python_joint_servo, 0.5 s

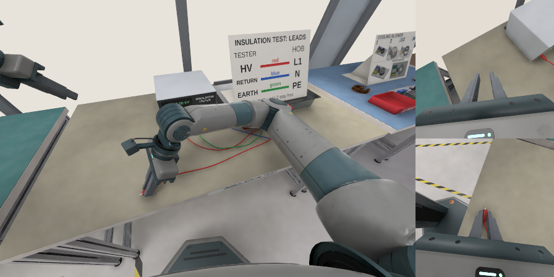R joints 78 8 -78 126 -96 76 4, 334 163 23, -18 46 -87, 93 37 0, 13. L joints 133 72 -114 110 -88 71 27, 623 436 202, 55 -11 -83, -19 -98 0, 30. Torso joints 578. Base. Camera 134 -5 453, 68 -7 -73, -10 -99 0
right.servo_j([1.362, 0.135, -1.356, 2.191, -1.678, 1.320, 0.077])
right.gripper.move(0.013)
left.servo_j([2.315, 1.254, -1.988, 1.926, -1.530, 1.238, 0.478])
left.gripper.move(0.030)
torso.move(0.578)
base.move(0.000, 0.000, 0.000)

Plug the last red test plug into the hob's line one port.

right.servo_j([1.453, 0.347, -1.224, 2.304, -1.550, 1.359, 0.192])
right.gripper.move(0.000)
left.servo_j([2.318, 1.251, -1.986, 1.924, -1.526, 1.242, 0.477])
torso.move(0.576)
